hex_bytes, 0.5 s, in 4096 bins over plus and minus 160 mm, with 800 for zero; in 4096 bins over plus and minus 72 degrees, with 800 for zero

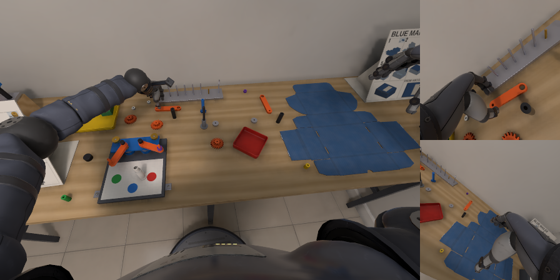R 429 266 320, 0 100 0, -14 0 99, 96, tips 15 -12 123, 21 106 124, 4 106 125, -13 107 122, -28 104 102. L -228 544 576, 0 100 0, 5 0 -100, 38, tips 15 -21 124, 24 -73 126, 6 -74 126, -10 -40 66, -21 -39 59. Base. Camera 1394, 0 83 56, 100 0 0

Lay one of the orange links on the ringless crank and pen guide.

80080080080080080000080080080080080080080080080080080080080080080082E7F79AD8008008009AD800800800800800800800800800800800800800800800800800800
